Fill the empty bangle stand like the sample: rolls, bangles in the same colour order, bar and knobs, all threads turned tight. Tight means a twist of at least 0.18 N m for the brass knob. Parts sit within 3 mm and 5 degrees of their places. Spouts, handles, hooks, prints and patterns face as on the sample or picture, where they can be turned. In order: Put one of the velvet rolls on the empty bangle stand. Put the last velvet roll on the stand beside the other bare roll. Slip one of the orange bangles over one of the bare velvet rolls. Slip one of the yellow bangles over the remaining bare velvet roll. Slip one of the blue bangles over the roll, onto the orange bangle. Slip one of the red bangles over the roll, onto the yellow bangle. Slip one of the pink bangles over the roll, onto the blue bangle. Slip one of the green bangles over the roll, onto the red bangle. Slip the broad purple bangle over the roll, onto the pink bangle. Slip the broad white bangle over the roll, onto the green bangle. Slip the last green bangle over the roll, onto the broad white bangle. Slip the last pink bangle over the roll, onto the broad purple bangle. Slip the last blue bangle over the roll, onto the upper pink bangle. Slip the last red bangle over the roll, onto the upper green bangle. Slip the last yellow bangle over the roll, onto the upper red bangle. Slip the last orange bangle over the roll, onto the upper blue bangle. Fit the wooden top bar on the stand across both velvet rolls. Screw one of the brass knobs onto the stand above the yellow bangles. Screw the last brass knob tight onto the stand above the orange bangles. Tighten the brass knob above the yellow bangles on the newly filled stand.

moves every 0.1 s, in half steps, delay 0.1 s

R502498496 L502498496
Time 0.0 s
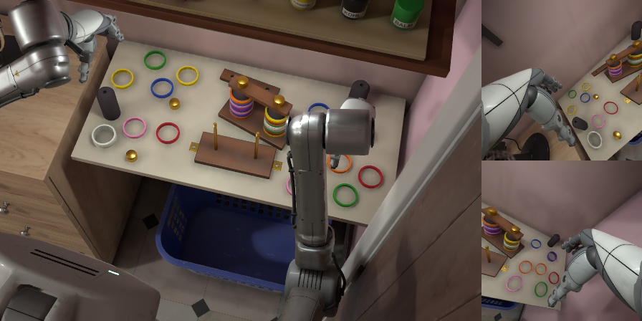C564 R564757388500600500542500591104t509490633i525612635m507613635r489613631e548776314 L440746428500600500458500409104t509510633i525388635m506387635r489387631e361745378

Li499500500m500502500
Li497500500m499521498r500511501
Li494500500m499547484r499545493
Li493500500m500558458r499563468
Lm501540454r500552443
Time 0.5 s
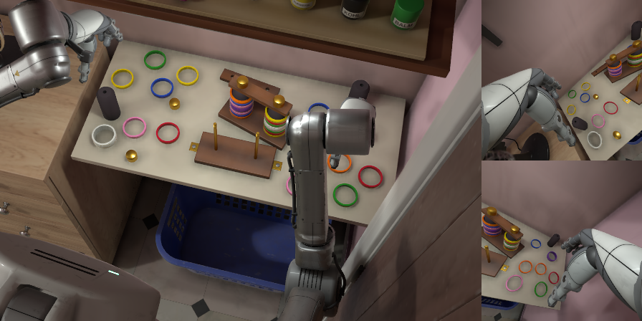C564 R564757388500600500542500591104t509490633i525612635m507613635r489613631e549776315 L440746428500600500458500409087t509510633i520388635m505425626r488419629e361745378

Lm501516468r500523450
Lm501504488r501504474
Lm500501493r501500492
Lr501500498
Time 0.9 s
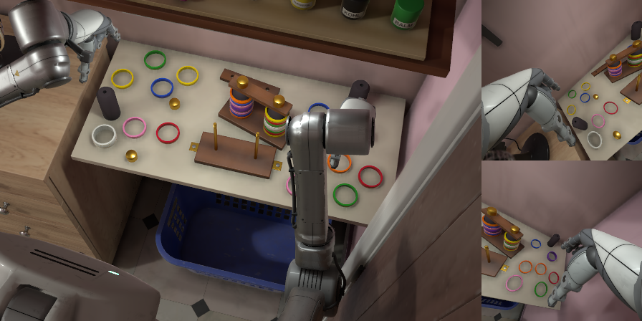C564 R564757388500600500542500591104t509490633i525612635m507613635r489613631e549776315 L440746428500600500458500409073t509510633i517389635m507453585r488456573e361745378

Ri499500500m500498500
Ri497500500m499479498r500489501
Ri494500500m498453484r499455493
Ri493500499m500442458r499437468
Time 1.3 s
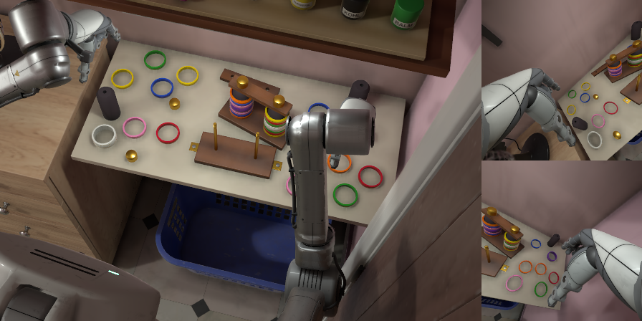C564 R564757388500600500542500591099t509490633i523612635m506598634r489605632e549776315 L440746428500600500458500409073t509510633i517389635m506453581r489456571e361745378

Rm501459454r500448443
Rm502483468r500477450
Rr501495477
Rm500499494r501500493
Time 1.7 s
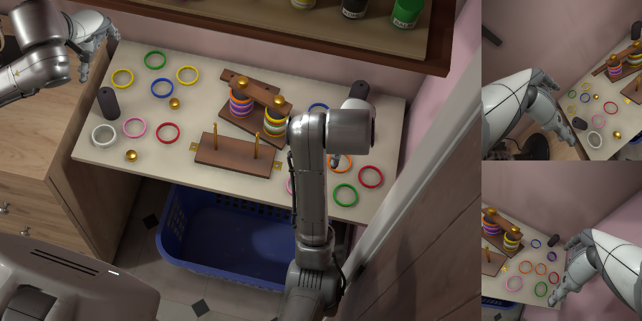C564 R564757388500600500542500591073t509490633i517612634m506547586r488543575e549776315 L440746428500600500458500409073t509510633i517389635m506453581r489456571e361745378

Rm500500495r501500497
L503500495t500496501i499502501
L517510489499500497500t501493501i499505501
L536524482497500492500t502490501i500509501
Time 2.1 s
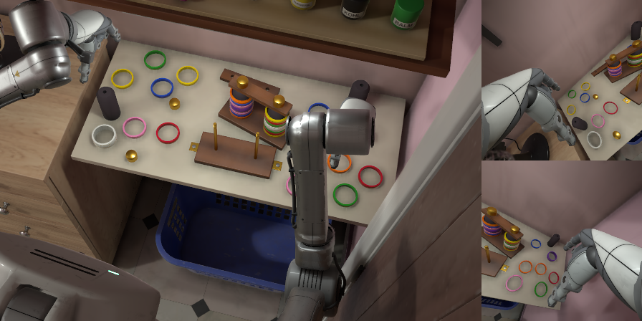C564 R564757388500600500542500591073t509490633i517612634m507547581r489543571e549776315 L441746428500600500458500409070t509508634i516391635m506453581r489456571e361745378

L557540473494498486500t502490500i500510500
L574554466493498483500t501491500i500510500
L581560460491500482500t500501500i500499500
L582560459491500482500t500488500i500511500m500500498r500500499
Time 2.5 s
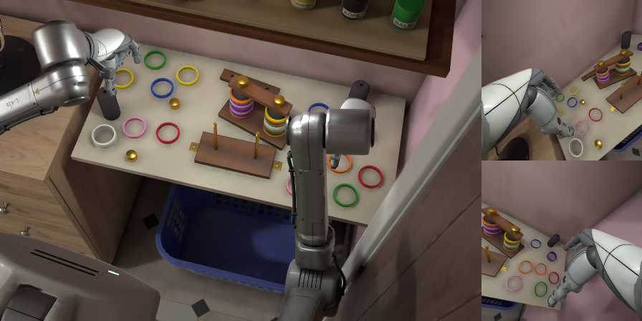C564 R564757388500600500542500591073t509490633i517612634m507547580r489543571e549776315 L454756422511599495459500409051t511496634i516403636m506453581r489456571e367754377

L581560460492498480500t500500499i500500499m500500499r500501500
L575556464493498483500t500499499i500501499r500500501
L559544472494500486500t500499500i500502500m500500501r500500501
L540530478497500489500t500498500i500502500
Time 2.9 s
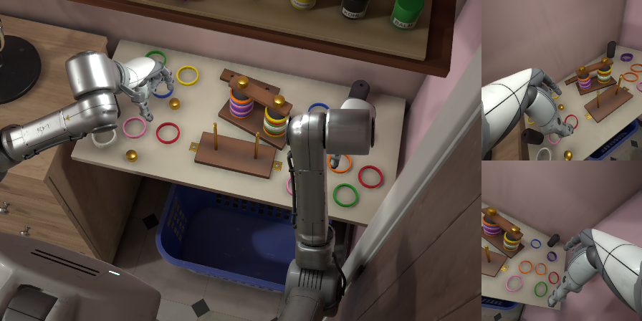C564 R564757388500600500542500591073t509490633i517612634m507547580r489543571e549776315 L471769414523597489460499408049t511494634i516405635m506453580r489457572e377767372

L520514488i500501500
hold
hold
hold
hold
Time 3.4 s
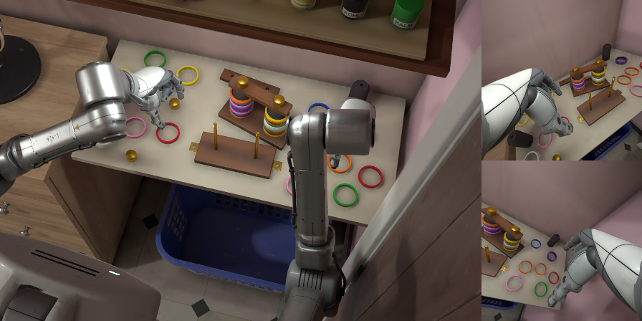C564 R564757388500600500542500591073t509490633i517612634m507547580r489543571e549776315 L475772413526596488460500408046t512492634i516407635m506453580r489457572e380771370

hold
L500496496
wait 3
B500501500
B501509499
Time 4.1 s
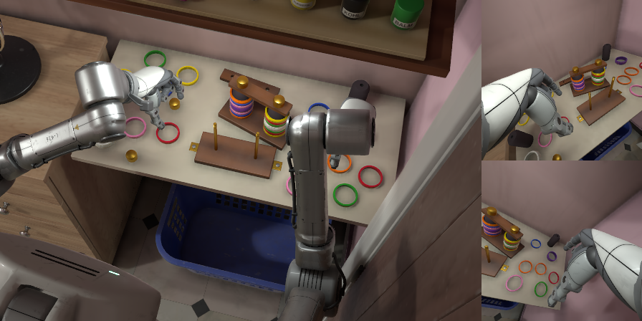C564 R565757388500600500542500591073t509490633i517612634m507547580r489543571e548776315 L475771413526596488460500408046t512492634i516407635m506453580r489457572e380771370

B504523498
R493498501 B506537497
B508548496
B509555495
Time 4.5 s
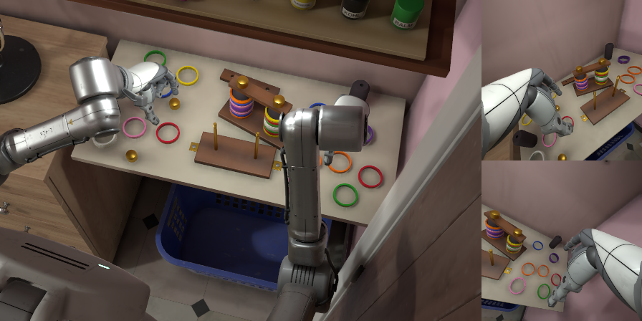C564 R559757392499600500542500591073t509490633i517612634m507547580r489543571e541776319 L470771416526596489459500409046t512492634i516407635m506453580r489457572e373771375

B510557495
B509553495
L505496494500500500500 B507545496
B505534497
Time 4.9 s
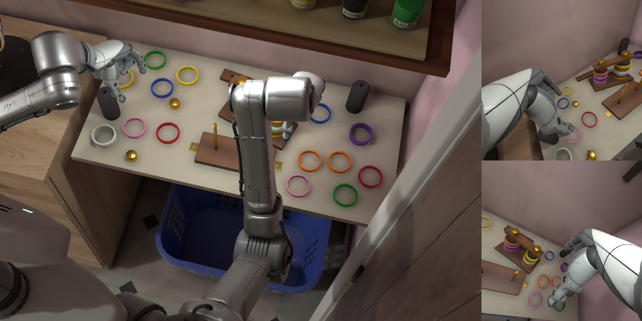C564 R539757405500600500543500590073t509490633i517612634m507547580r489543571e523776331 L450772431526596488458500409046t512492634i516407635m506453580r489457572e355771390

B503520499
hold
hold
hold
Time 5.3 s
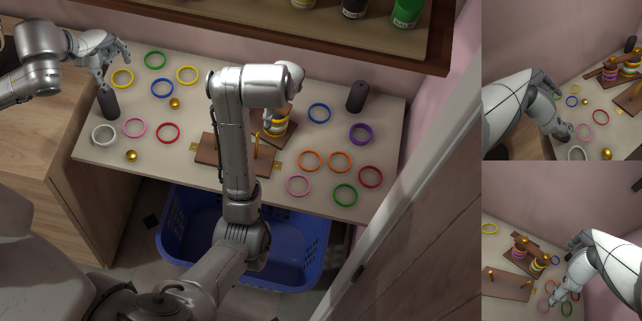C564 R532757410500600500544500590073t509490633i517612634m507547580r489543571e515776336 L443772436527596487458500409046t512492634i516407635m506453580r489457572e348771396

hold
hold
hold
hold
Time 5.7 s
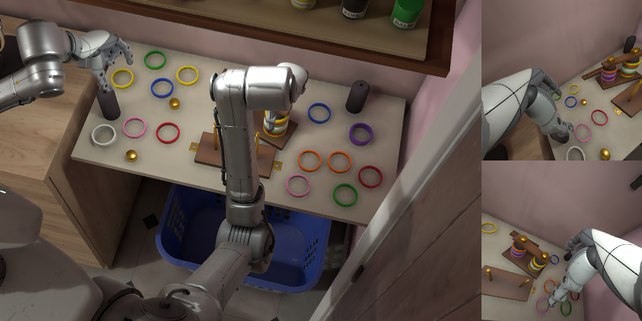C564 R533757409500600500544500590073t509490633i517612634m507547580r489543571e515776336 L444771436526596488458500409046t512492634i516407635m506453580r489457572e348771395

hold
hold
hold
R499500497e508496493 L499500497
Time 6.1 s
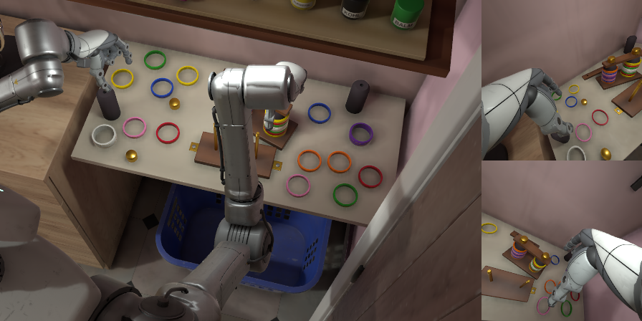C564 R533757409500600500544500590073t509490633i517612634m507547580r489543571e515776336 L444771436526596488458500409046t512492634i516407635m506453580r489457572e348771396

Re506492488 Le499492493
Re501488485 Le498488490
Re497486483 Le497484487
Re496486482 Le498482486
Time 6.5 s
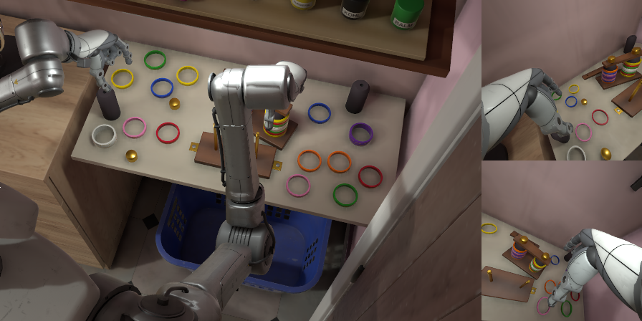C564 R532757410500600500544500590073t509490633i517612634m507547580r489543571e515775334 L443772436526596487458500409046t512492634i516407635m506453580r489457572e347769394

R501498498e496486487 L501498498e499484488
Re497490489 L501498498e499488493
hold
hold
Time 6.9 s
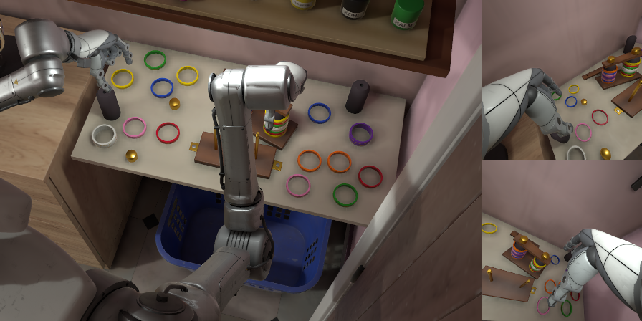C564 R532757409500600500544500590073t509490633i517612634m507547580r489543571e515772331 L444771436526596487458500409046t512492634i516407635m506453580r489457572e346766391

hold
hold
hold
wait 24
R517506506504506502500t500503501i499497501e517496493 L492506498499494497500i500501500
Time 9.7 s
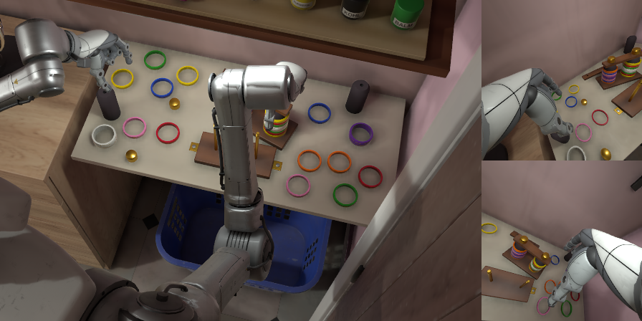C564 R533757410500600500544500590073t509490633i517612634m507547580r489543571e514772331 L444771436526596487458500409046t512492634i516407635m506453580r489457572e346766391

R536514518508514506500t501506501i500490502e538494483 L483514503499488493500t500497500i500504500
R554524530512520511500t502509500i500487501e550492476 L475524505497480487500t501496500i500505500
R568530539516526513500t502510500i500487500e537494481 L470530507497474485500
R577534544518530514500t502510500i500490500 L467534508497472483500t499500500
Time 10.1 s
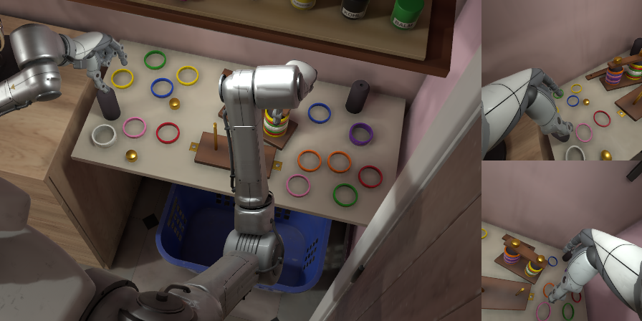C564 R539760414496600504552498586062t510496634i516602636m507547580r489543571e521771328 L440774437532594489466501406042t512490634i516410635m506453580r489457572e344769386

R578536544520532514500t502510500i500495500 L465538507497472483500t500493500i501508500m500500499r500500498
R576536545520530514500t502510500i500494500 L467540508496470482500t500501500i500501500m501500500r500500499
R577536546520530513500t501504500i500495500 L470542505496470482500t500499500i500501500
R578536544520532513500t501504500 L473542504497472483500i500496500r500500501
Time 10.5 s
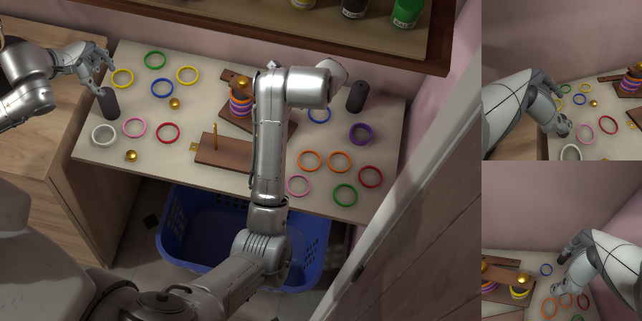C564 R555768425487598518569496572044t512509634i516592635m507547580r489543571e523770328 L434782439546589494486501401035t513485634i517416635m507453580r489457571e340777373

R576536545520532513500t500504500i500495500 L479540503498474486500
R576536545519532512500t501514499i501487499m500500497r500501498 L487532500499480488500i500498500m499500500
R576536545519532512500t500500501i500501500m500501500r500501500 L492522498499486493500
R574538544518532514500t500497500m500500501r500500501 L496510498
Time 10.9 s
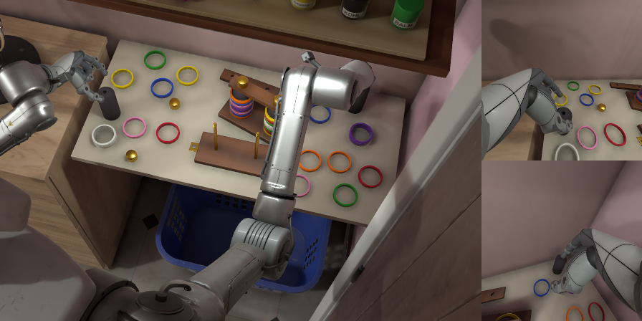C564 R571776436483593534584496554033t513516634i517584635m507547580r489543571e523767332 L430791441556583502504499400038t513486634i517412635m507453580r489457571e341784359

R568540543519530512500i499507500
R553542534517528511500 L499500497500500500500
R537546521515524510500 L499498497
R521542511512520506500
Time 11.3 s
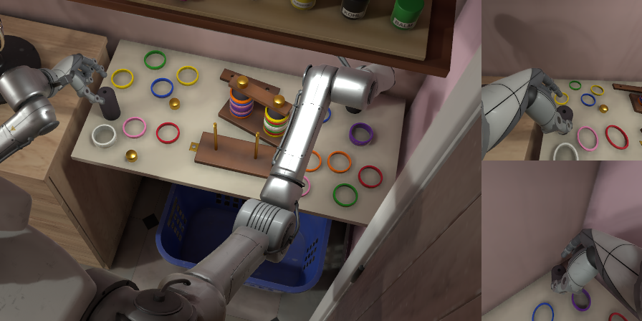C564 R586785445483586548594500535038t513513634i516588635m507547581r489543572e524760339 L429792441557582503508499400038t512487634i517412635m506453580r489457571e342785357

R513536505509516505500
R504520502
hold
hold
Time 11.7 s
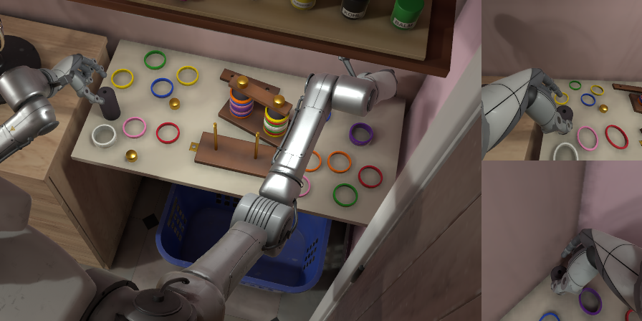C564 R589792448484582555597502525038t512513634i516588635m507547581r489543572e523759340 L429792441557582503508499400038t512487634i516412635m506453580r489457571e342785357

hold
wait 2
R500496496
hold
hold
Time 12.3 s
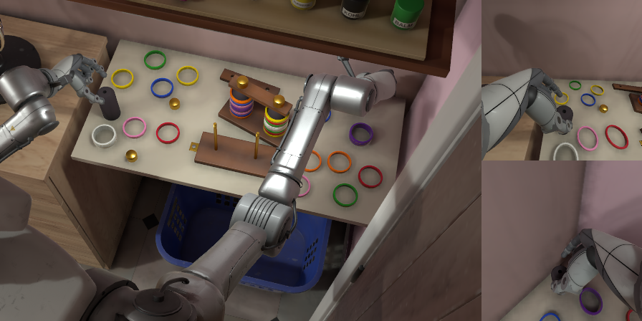C564 R589792448485582555597502524038t512513634i516588635m507547581r489543572e522759340 L429792441557582503508499400038t512487634i517412635m506453580r489457571e342785357

R499496497
hold
R499500497t500501500i500498500
R499512497t501505500i500495500
R499524497t500504500i500495500
R498532499502500501500i500495500
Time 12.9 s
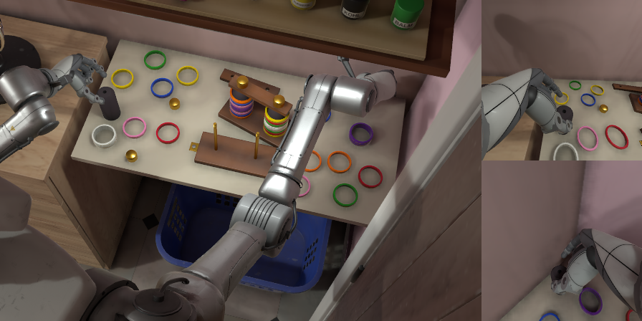C564 R589793448485582555597502524035t513515634i516586635m507547581r489543572e522759340 L429792441557582503508499400038t512487634i516412635m506453580r489457571e342785357

R498534499t500501500i500495500
R499532497t500502500i500495500
R501526498t500502500i500496500
R499514497t501503500i500496500
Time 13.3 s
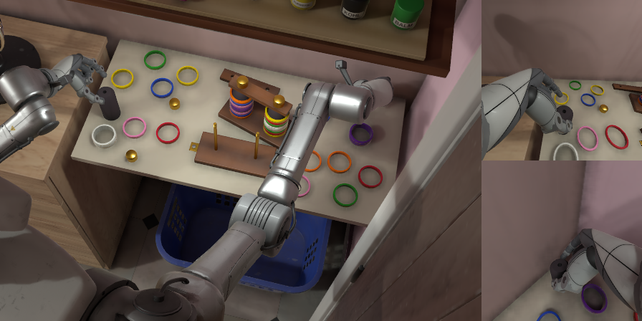C564 R589800448484582555597502524029t513518634i516580635m507547580r489543572e522760340 L429792441557582503508499400038t512487634i517412635m506453580r489457571e342785357

Rt501504500i500496500
R500498496t500499500i500501500
Rt500503500i500496500m500500499r500500499
Rt500508499i501491498m500500497r500500497
R499494497t501512499i501489498m500500496
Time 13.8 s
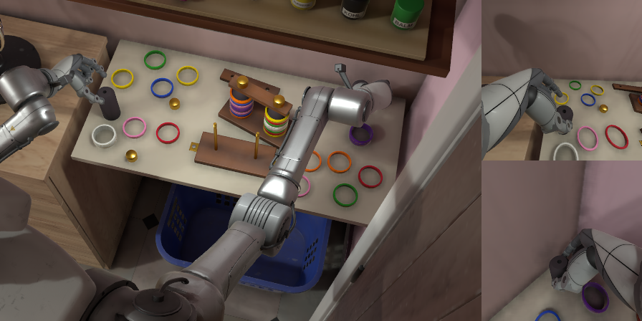C564 R589803448484582555597502524027t513519634i516578635m507547580r489543571e522759341 L429792441557582503508499400038t512487634i517412635m506453580r489457571e342785357

R496476495t500511498m500500496r500500497
R490454493t501513498i501489498m500500497r500500497
R472438481501494498500t501512498m500500497r500500497e498524477
R452432467501488498500t500512498m500500497r500500497e508538453
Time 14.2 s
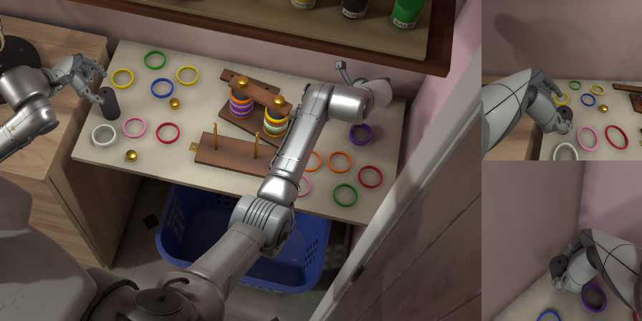C564 R589798448485582555597502524025t514521634i516577635m507547575r489543567e521761340 L429792441557582503508499400038t512487634i517412635m506453580r489457571e342785357

R435434456500482500500t500512498m500500497r500501497e515542440 L499498497
R426436451501480503500t500512498m500500497r500501497e517536441
R422438451499480502500t500512498m500500497r500501497e510532449
R419438452499478502500t500512498m500501497e502526461
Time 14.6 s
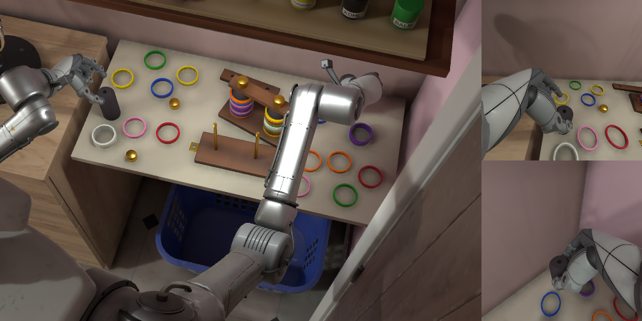C564 R576784439480582554594501534025t514521634i516577635m507547572r489544563e523770328 L429792441557582503507499400038t512487634i517412635m506453580r489457571e342785357

R420438450499478502500t500512498r500501498e498520470
R421436448499478502500t500512498m500501498e495516475
R419442447499478502500t500512498m500501499r500502499e495516479
R415448447499478502500t500512498e493516478
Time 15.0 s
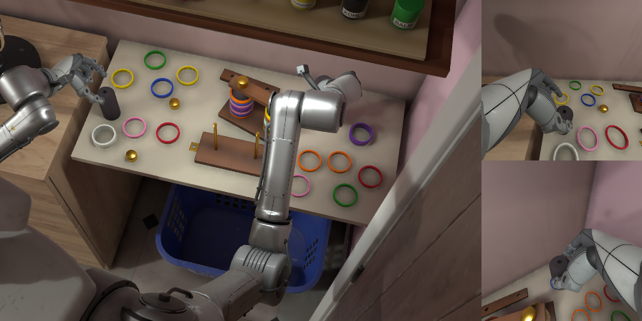C564 R559771429472582550588501547025t514521634i516577635m507548568r489545561e522776320 L429792441557582503508499400038t512487634i517412635m506453580r489457571e342785357

R412462444499478502500t500512498
R410474443499478502500t500512498
R409492445499478502500t500512498
R415502447499480502500t500512498e492522458
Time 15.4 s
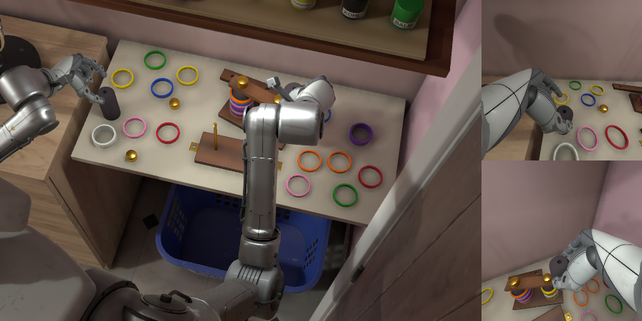C564 R540763417465582546580501560025t514521634i516577635m507548568r489547560e519780314 L429792441557582503507499400038t512487634i517412635m506453580r489457571e342785358

R431508458499484502500t500512498e512514454
R455508470499488502500t500512498e512508468
R477506484t500512498e504504484
R492502494t500512498
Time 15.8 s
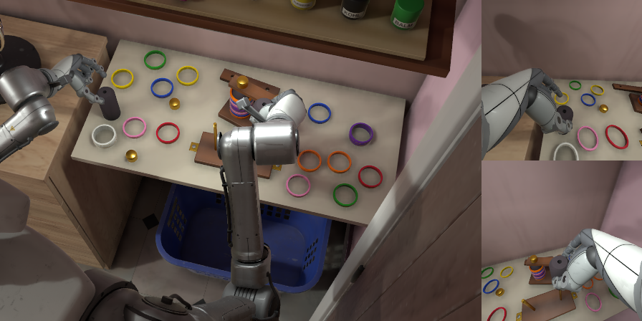C564 R525764408460582542573501568025t514521634i516577635m507548568r489547560e518784305 L429792441557582503507499400038t512487634i516412635m506453580r489457571e342785358

Rt500512498
R499498497t500512498
Rt500512498
Rt500512498
Rt500512498
